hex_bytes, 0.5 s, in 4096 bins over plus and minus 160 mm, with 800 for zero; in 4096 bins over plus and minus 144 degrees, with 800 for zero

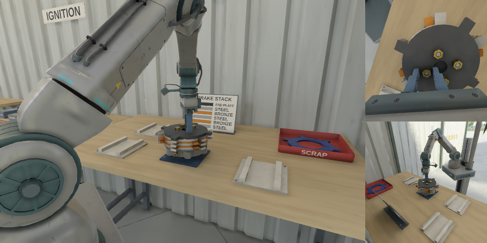R 19 238 769, 0 100 0, -15 0 99, 30. Base. Camera 370, 0 27 96, 100 2 0

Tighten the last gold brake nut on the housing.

7FA8007FE8018007BCFFA800800800
